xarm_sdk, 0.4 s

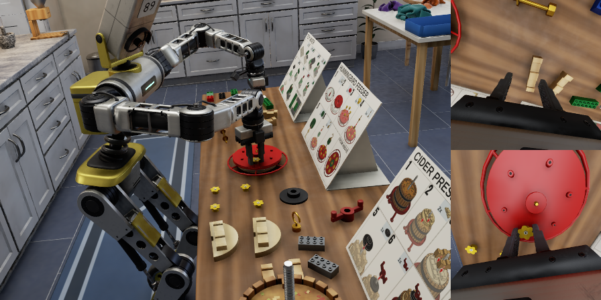R 433 5 830, 0 -1 -100, 80 60 0, 27. L 388 345 887, 1 0 -100, -37 93 0, 55. Base. Camera 688 -1250 1506, -24 86 -44, 97 22 -10
right.set_servo_cartesian([433.1, 5.4, 829.8, -179.8, 0.3, 126.6])
right.set_gripper_position(212)
left.set_servo_cartesian([387.7, 345.3, 886.8, -179.8, 0.3, -158.5])
left.set_gripper_position(427)
base.move(0.0, 0.0, 0.0)

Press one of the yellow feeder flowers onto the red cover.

right.set_servo_cartesian([433.0, 4.8, 832.0, -179.8, 0.4, 126.5])
right.set_gripper_position(1)
left.set_servo_cartesian([388.2, 345.3, 886.5, -179.8, 0.2, -158.5])
